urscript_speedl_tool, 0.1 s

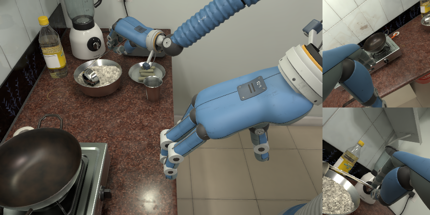R -202 611 1040, -53 71 46, -60 -70 39, 0, tips 27 60 197, 38 83 200, 7 84 198, -22 85 192. L 116 436 332, 0 100 0, 100 0 -1, 154, tips 27 17 196, 37 -167 198, 7 -168 200, -22 -169 194. Camera 749, 0 69 73, 100 -1 0

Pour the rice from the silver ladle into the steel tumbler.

speedl(in_tool([-0.054, -0.036, 0.036, -0.01, -0.04, -0.03]), a=5) # right
rq_move(255) # right
set_thumb([0.000, 0.000, 0.000]) # right
set_index([0.000, 0.000, 0.000]) # right
set_middle([0.000, 0.000, 0.000]) # right
set_ring([0.000, 0.000, 0.000]) # right
speedl(in_tool([-0.001, 0.000, 0.000, 0.00, 0.00, 0.00]), a=5) # left
rq_move(0) # left
set_thumb([0.000, 0.000, 0.000]) # left
set_index([0.000, 0.000, 0.000]) # left
set_middle([0.000, 0.000, 0.000]) # left
set_ring([0.000, 0.000, 0.000]) # left
